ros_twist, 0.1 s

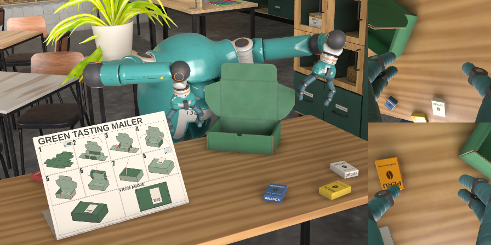R 409 -200 919, -27 16 -95, 16 98 12, 85, tips 0 -52 145, 12 50 146, -12 50 147. L 514 290 960, -11 -31 -94, 25 91 -33, 96, tips 0 57 145, 12 -56 146, -12 -56 146. Base. Camera 2121 -964 1608, -86 38 -34, 42 90 -5

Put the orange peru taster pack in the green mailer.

right_twist: {linear: {x: -0.080, y: -0.217, z: -0.075}, angular: {x: -0.25, y: 0.28, z: 0.32}}
right_gripper: {position: 0.086}
right_thumb: {thumb_x: 0.000, thumb_y: 0.000, thumb_z: 0.000}
right_index: {index_x: 0.000, index_y: 0.000, index_z: 0.000}
right_middle: {middle_x: 0.000, middle_y: 0.000, middle_z: 0.000}
left_twist: {linear: {x: 0.003, y: 0.012, z: 0.008}, angular: {x: 0.00, y: 0.00, z: 0.00}}
left_gripper: {position: 0.095}
left_thumb: {thumb_x: 0.000, thumb_y: 0.000, thumb_z: 0.000}
left_index: {index_x: 0.000, index_y: 0.000, index_z: 0.000}
left_middle: {middle_x: 0.000, middle_y: 0.000, middle_z: 0.000}
cmd_vel: {linear: {x: 0.000, y: 0.000}, angular: {z: 0.00}}
